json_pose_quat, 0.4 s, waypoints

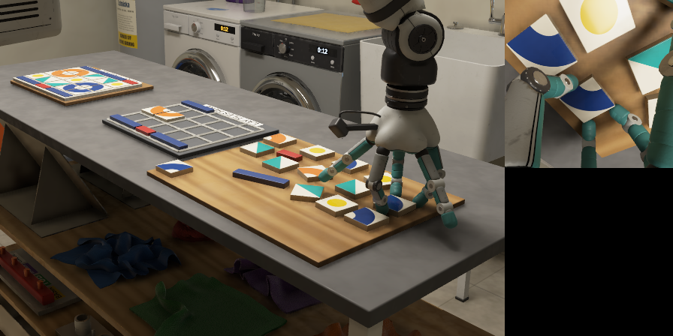R 470 -467 24, 0 0 -100, 97 -24 0, 52, tips 0 -33 147, 113 -37 129, 20 28 147, -20 28 147, -113 -36 129. Base. Camera -452 -782 436, 79 49 -36, 53 -85 1
{"arm": {"position": [0.470, -0.467, 0.024], "rotation": [0.001, -0.789, -0.615, -0.001], "gripper": 0.052, "thumb": [0.000, -0.033, 0.147], "index": [0.113, -0.037, 0.129], "middle": [0.020, 0.028, 0.147], "ring": [-0.020, 0.028, 0.147], "little": [-0.113, -0.036, 0.129]}, "base": [0.000, 0.000, 0.000]}

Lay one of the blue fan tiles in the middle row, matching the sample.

{"arm": {"position": [0.470, -0.467, 0.023], "rotation": [0.001, -0.791, -0.611, -0.002], "gripper": 0.036, "thumb": [0.000, -0.029, 0.145], "index": [0.108, -0.035, 0.133], "middle": [0.018, 0.025, 0.146], "ring": [-0.018, 0.025, 0.146], "little": [-0.107, -0.034, 0.134]}, "base": [-0.001, 0.001, 0.000]}
